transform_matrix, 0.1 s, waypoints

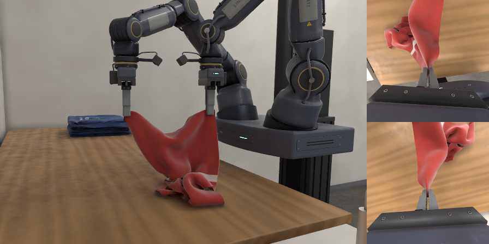R 558 26 1007, 0 0 -100, 24 97 0, 4. L 324 87 1009, 0 0 -100, -26 -97 0, 4. Base. Camera 795 895 1086, -43 -90 -12, -90 43 1
right matrix: -0.971 0.239 0.001 0.558 0.239 0.971 0.003 0.026 0.000 0.003 -1.000 1.007; gripper: 0.004
left matrix: 0.966 -0.257 0.002 0.324 -0.257 -0.966 0.001 0.087 0.002 -0.002 -1.000 1.009; gripper: 0.004
base: 0.000 0.000 0.000

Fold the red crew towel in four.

right matrix: -0.969 0.245 0.001 0.559 0.245 0.969 0.003 0.025 -0.001 0.003 -1.000 1.012; gripper: 0.000
left matrix: 0.965 -0.261 0.000 0.323 -0.261 -0.965 0.002 0.087 0.000 -0.002 -1.000 1.013; gripper: 0.001
